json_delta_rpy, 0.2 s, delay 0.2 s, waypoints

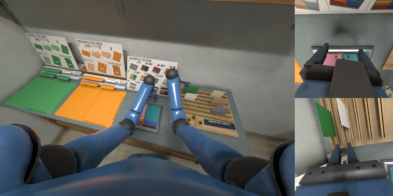R 633 -215 129, 23 -43 -88, -92 21 -34, 22. L 577 13 62, 8 -1 -100, -36 -93 -2, 94. Base. Camera 103 4 731, 58 3 -81, 6 -100 0

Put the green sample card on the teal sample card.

{"right": {"position": {"x": 55.2, "y": -56.5, "z": 9.2}, "rotation": {"roll": -6.5, "pitch": 16.5, "yaw": -1.7}}, "left": {"position": {"x": 0.6, "y": -0.4, "z": 0.3}, "rotation": {"roll": -0.1, "pitch": -0.1, "yaw": 0.6}}, "base": {"forward": 0.1, "left": -0.2, "turn_left": 0.0}}
